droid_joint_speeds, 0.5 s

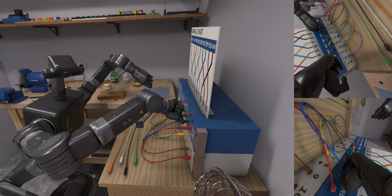R joints 124 36 -91 77 104 -47 -75, 712 -121 147, 82 -3 -57, -7 98 -16, 3, tips 17 35 106, 18 60 109, 6 45 63, -10 43 56, -22 42 51. L joints 152 48 -104 113 81 -77 -16, 540 228 196, 56 61 -56, -55 78 31, 12, tips 18 -28 106, 18 -66 108, 6 -43 75, -10 -40 66, -21 -39 60. Torso joints 137. Base. Camera 613 -694 513, -9 91 -41, 100 8 -4

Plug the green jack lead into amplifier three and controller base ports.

[0.17, 0.08, -0.05, 0.23, -0.11, -0.10, 0.27, 0.87, 0.000, -0.011, 0.000, -0.002, 0.014, -0.002, 0.000, -0.003, 0.018, 0.001, -0.004, 0.015, 0.001, -0.004, 0.011, 0.00, 0.00, 0.00, 0.00, 0.00, 0.00, 0.00, 0.88, 0.000, 0.000, 0.000, 0.000, 0.000, 0.000, 0.000, 0.000, 0.000, 0.000, 0.000, 0.000, 0.000, 0.000, 0.000, 0.000, 0.000, 0.000, 0.000]
